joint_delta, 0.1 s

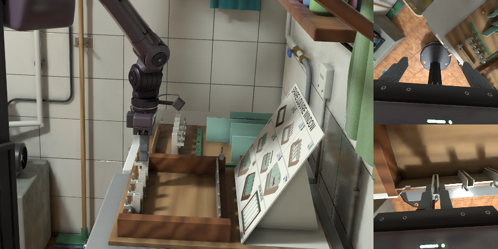R joints 76 124 -129 126 -42 -21 125, 122 -437 102, 0 0 -100, -70 -71 0, 13. L joints 135 11 -115 88 -78 45 161, 482 36 478, 0 0 -100, 0 -100 0, 110. Torso joints 914. Base. Camera -783 -1547 669, 65 69 -32, 73 -68 4

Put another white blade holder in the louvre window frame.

R507476468479531498495487 L500499500499500500500500 B500500500
